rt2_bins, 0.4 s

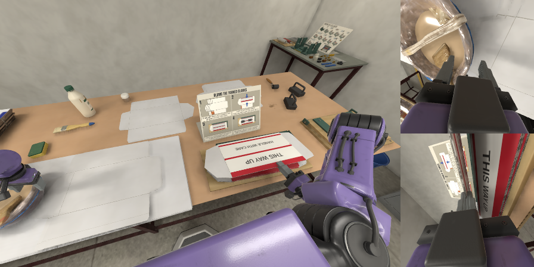R 306 -489 937, 99 7 -12, -12 1 -99, 2. L 521 620 956, 2 34 -94, -6 -94 -34, 60. Base. Head -17 50. Camera 124 -22 1544, 62 -19 -76, -29 -96 0

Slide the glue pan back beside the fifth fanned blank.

0 134 117 104 129 135 128 255 128 138 102 128 128 128 94 128 128 128 128 128
